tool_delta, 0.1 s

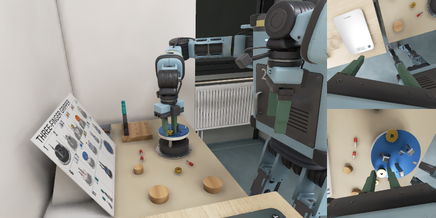R 12 361 762, 0 100 0, 78 0 62, 31. L 250 192 453, 0 100 0, 30 0 95, 94. Base. Camera 473, -1 33 94, 100 4 0

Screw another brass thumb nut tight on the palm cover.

R500500500500500442500 L500500500
